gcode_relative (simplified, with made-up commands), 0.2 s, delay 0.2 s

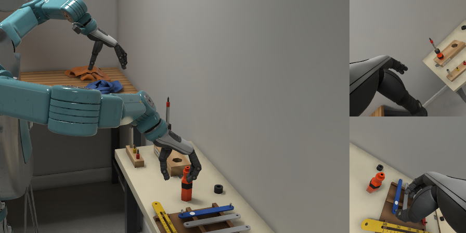R 525 -283 126, 0 0 -100, 96 -27 0, 43, tips 15 18 124, 21 76 125, 4 76 125. L 421 246 292, 0 0 -100, -100 0 0, 96, tips 15 12 123, 21 -106 124, 4 -106 125. Base. Camera 194 -1292 705, 28 89 -36, 96 -29 3

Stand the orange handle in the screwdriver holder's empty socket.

T1 G91 G1 X0.0 Y0.0 Z0.0 A0.0 B0.0 C0.0 S44.0
M100 (base) 15.3 19.1 0.8
